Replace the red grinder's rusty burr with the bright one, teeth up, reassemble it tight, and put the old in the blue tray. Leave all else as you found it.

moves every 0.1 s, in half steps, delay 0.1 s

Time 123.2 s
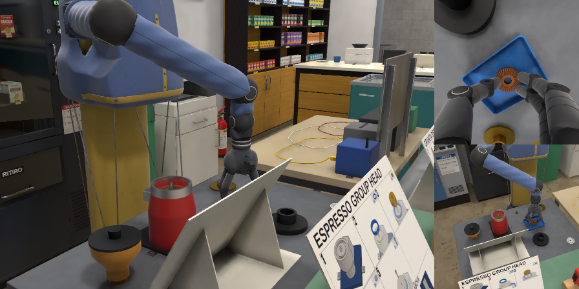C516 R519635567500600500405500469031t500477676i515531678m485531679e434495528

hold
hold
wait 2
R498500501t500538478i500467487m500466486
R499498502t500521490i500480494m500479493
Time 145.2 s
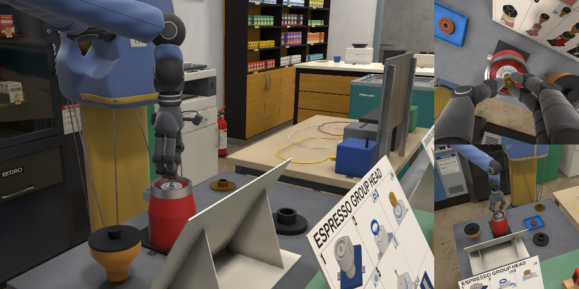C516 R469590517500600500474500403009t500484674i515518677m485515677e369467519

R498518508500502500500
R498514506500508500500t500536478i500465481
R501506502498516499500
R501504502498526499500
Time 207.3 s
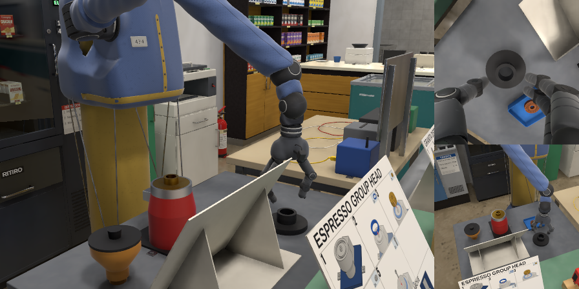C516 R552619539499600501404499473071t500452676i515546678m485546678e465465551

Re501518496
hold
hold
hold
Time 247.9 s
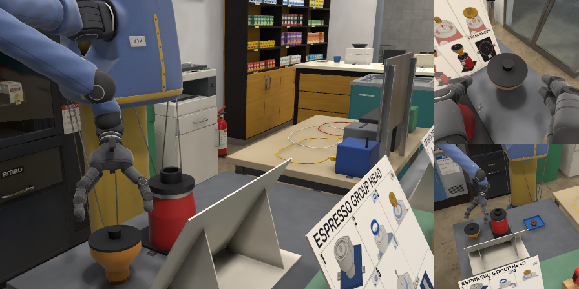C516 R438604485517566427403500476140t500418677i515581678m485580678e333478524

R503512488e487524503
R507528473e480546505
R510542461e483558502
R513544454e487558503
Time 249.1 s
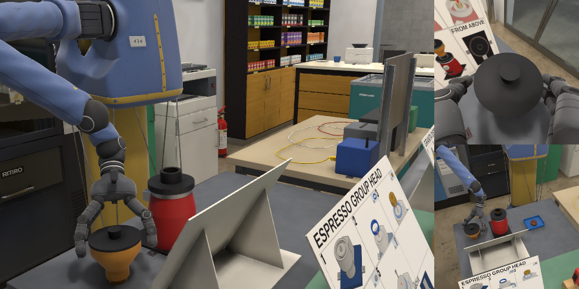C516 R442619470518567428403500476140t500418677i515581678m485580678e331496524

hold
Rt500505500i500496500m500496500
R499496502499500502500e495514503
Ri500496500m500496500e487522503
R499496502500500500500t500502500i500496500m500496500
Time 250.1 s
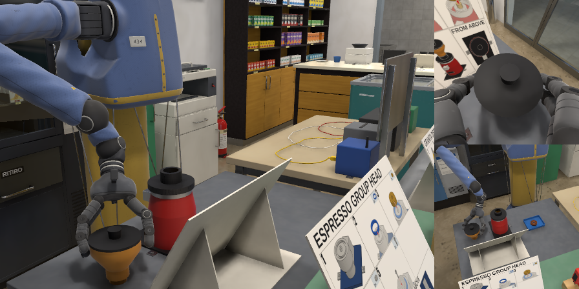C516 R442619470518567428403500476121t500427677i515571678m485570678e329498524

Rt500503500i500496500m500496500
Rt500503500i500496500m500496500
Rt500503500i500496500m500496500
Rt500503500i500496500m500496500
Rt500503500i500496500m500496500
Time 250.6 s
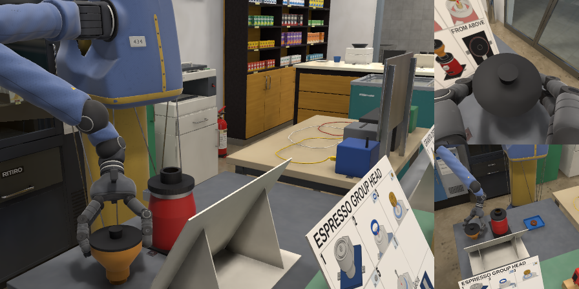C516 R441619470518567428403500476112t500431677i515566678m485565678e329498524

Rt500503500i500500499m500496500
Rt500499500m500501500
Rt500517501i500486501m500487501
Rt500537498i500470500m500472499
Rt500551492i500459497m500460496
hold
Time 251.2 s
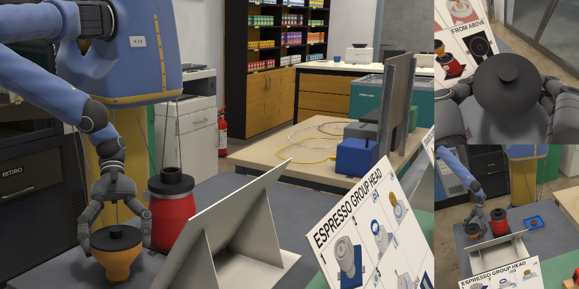C516 R442619470518567428403500476106t500435677i515564678m485562679e329498524

R499492504t500550491i500457496m500459495
R499484504i500457495
R501470504m500459494
R503452505500498500500
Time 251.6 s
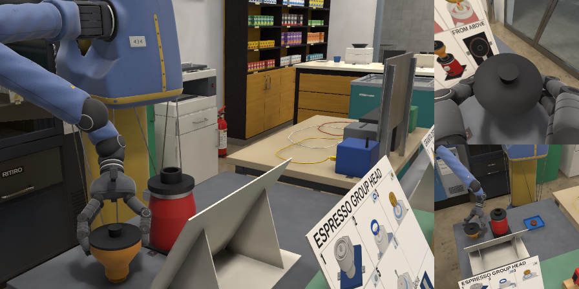C516 R441616470518567428403500476105t500436677i515565678m485562678e328498525

R507428514500494500500
R510408523500490500500
R516398531500484500500
R519392536500482500500
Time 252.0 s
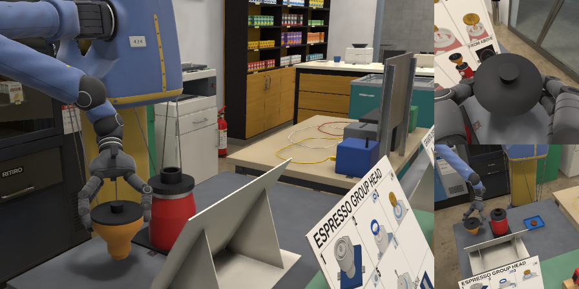C516 R443602473522567429405500470105t500436677i515565678m485562678e322495527

R522392541500480500500e458476518
R524392542500478500500e459476520
R525392544500476500500e459480520
R526396550500474500500e459488522
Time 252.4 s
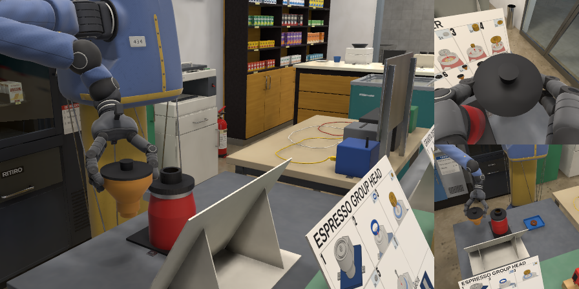C516 R449576483535567434412500453105t500436677i515565678m485562678e311488532

R533410563500466500500e459490522
R539428577500460500500
R549452588500452500500
R552472593500448500500
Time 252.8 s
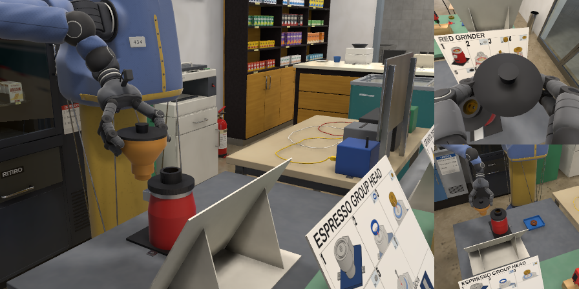C516 R457561499552567447429500430105t500436677i515565678m485562678e304487536

R548486590501450498500
R543494580501456498500
R530504558501468498500
R519510536501480498500
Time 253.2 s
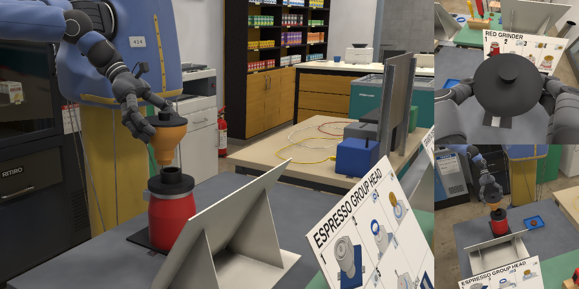C516 R466561515566567465453499412105t500436677i515565678m485562678e302489538

R509508519
hold
hold
hold
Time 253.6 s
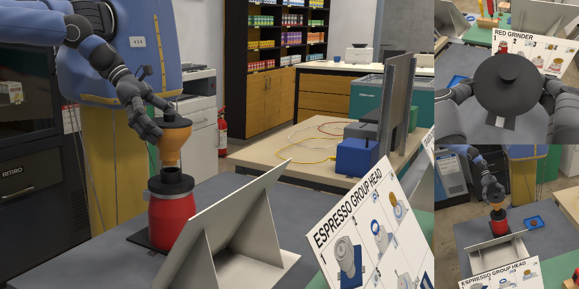C516 R467562517567566467457500410105t500436677i515565678m485562678e302489538

R501496504500498500500
hold
hold
R499508504501500496500
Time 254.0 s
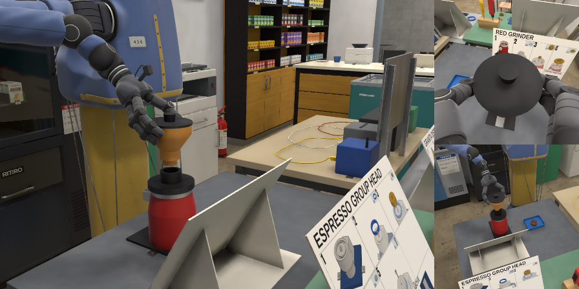C516 R468562517567566468457500410105t500436677i515565678m485562678e302489538

R498518506502500494500
R498522506
R499518504501500498500
R499516502
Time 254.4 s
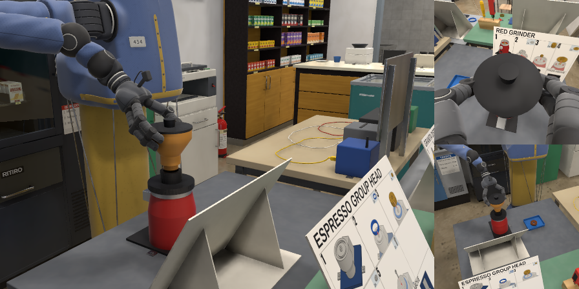C516 R468567517569565469457502410105t500436677i515565678m485562678e300491538

R499516504
R499516504e498500501
R499514502
hold
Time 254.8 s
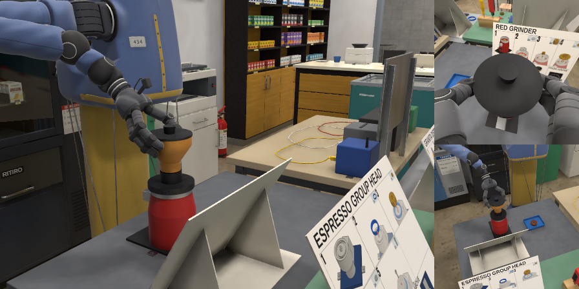C516 R468571517569565469457502410104t500436677i515565678m485562678e301491538

R499502504
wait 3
R499498504t500526499i500477500m500479499
R499496504t500501500i500500501m500500501
R501496504t500499500i500501500m500501500
Rt500498500i500502500m500502500
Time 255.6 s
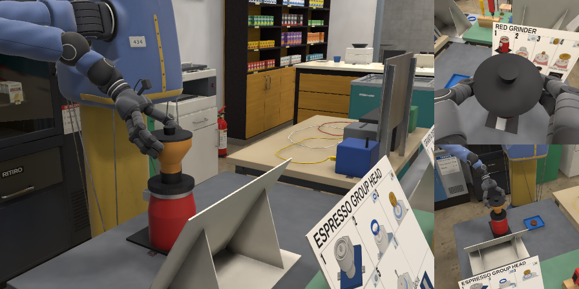C516 R467571517569565469457502410108t500435676i515567678m485564679e301491538

Rt500497500i500503500m500503500
Rt500491500i500507500m500507500
Rt500484500i500515500m500518500
Rt500483501i500520500m500523499
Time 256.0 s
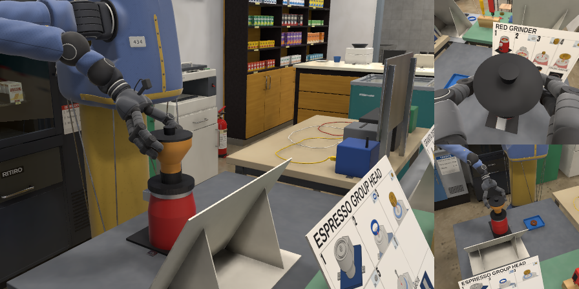C516 R468571517569565469457502410120t500428677i515572678m485569679e301491538

Rt500483500
hold
Rm500502500
hold
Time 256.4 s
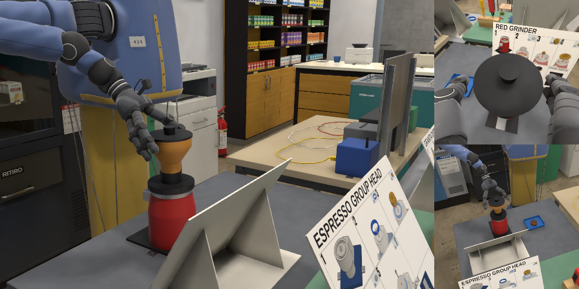C516 R468571517569565469457502410152t500408677i515591678m485590677e301491538

hold
R497494503
R487486509
R475474514
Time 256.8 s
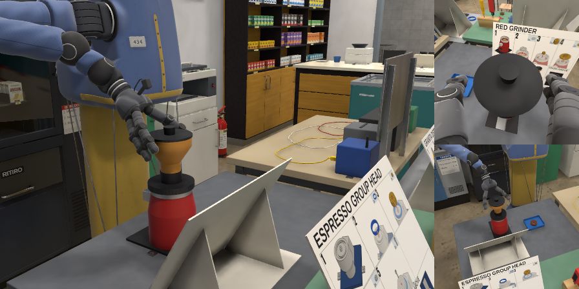C516 R467571517569565469457502410152t500408677i515590678m485591678e300491538

R459458522
R449444528
R443432528
R445424529
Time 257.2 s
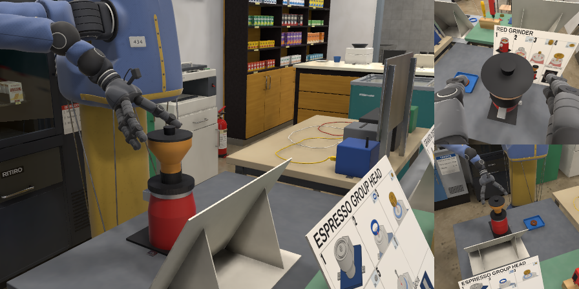C516 R457561522570565468457502410152t500408677i515590678m485591678e287494548

R450424526
R459430522
R471446517
R482464512
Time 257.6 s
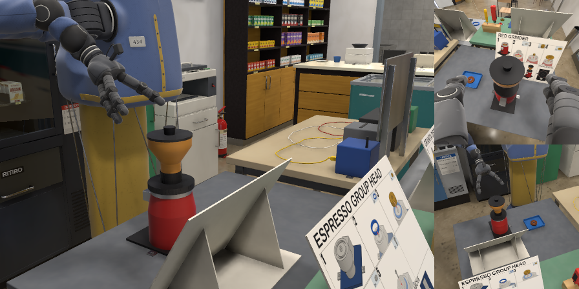C516 R448548526570564468457502410152t500408677i515590678m485591678e280496554

R492480506
hold
hold
hold
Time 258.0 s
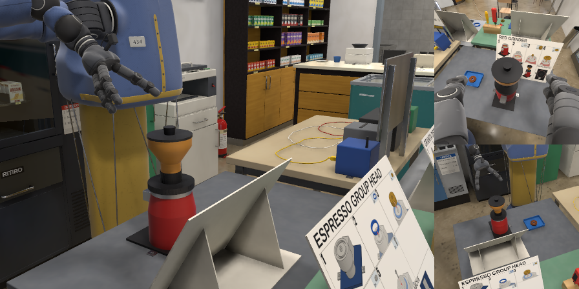C516 R445543527570565469457502410152t500408677i515590678m485591678e278496556

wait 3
R499498504
hold
hold
R501496504
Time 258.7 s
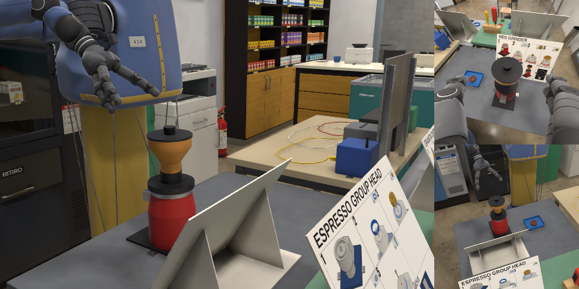C516 R445543528569565469457502410152t500408677i515590678m485591678e278496556

hold
hold
hold
hold
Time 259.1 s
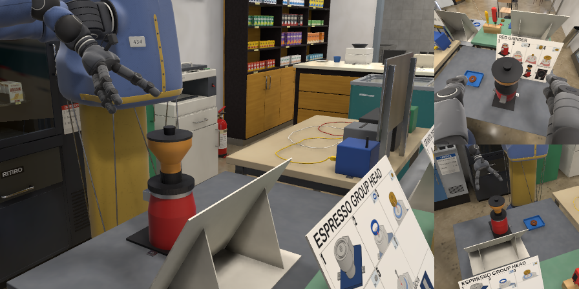C516 R445543528569565469457502410152t500408677i515590678m485591678e278496556

hold
hold
hold
hold
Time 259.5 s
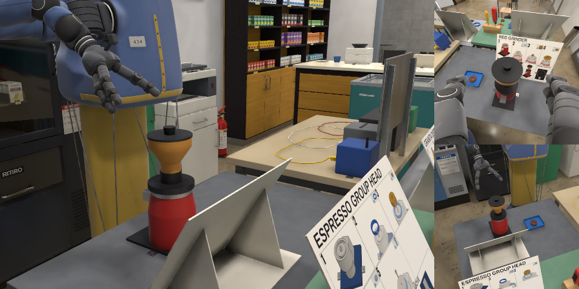C516 R445543528569565469457502410152t500408677i515590678m485591678e278496556

done
